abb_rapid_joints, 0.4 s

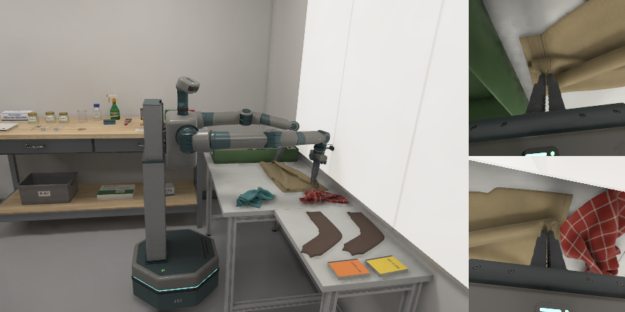R joints 96 19 -105 41 106 -90 20, 794 -260 837, -8 1 -100, 1 -100 -1, 3. L joints 95 9 -108 40 119 -104 31, 701 134 830, -43 -1 -90, 1 -100 1, 7. Torso joints 563. Base. Camera -43 -1868 1536, 21 93 -31, 98 -20 4
T_ROB_R: MoveAbsJ [96.4,19.4,-105.4,41.5,106.0,-89.7,20.3], vmax, fine, tool0;
T_ROB_R: g_MoveTo 3.3;
T_ROB_L: MoveAbsJ [94.6,8.9,-107.8,40.2,119.1,-103.9,30.6], vmax, fine, tool0;
T_ROB_L: g_MoveTo 6.8;
Set_torso [563.4];
Set_base [0.0,0.0,0.0];

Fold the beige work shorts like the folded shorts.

T_ROB_R: MoveAbsJ [96.0,19.1,-105.4,42.0,104.0,-86.1,21.4], vmax, fine, tool0;
T_ROB_R: g_MoveTo 0.0;
T_ROB_L: MoveAbsJ [95.1,9.5,-107.8,42.3,117.1,-100.7,31.0], vmax, fine, tool0;
T_ROB_L: g_MoveTo 7.1;
Set_base [0.0,0.1,0.0];
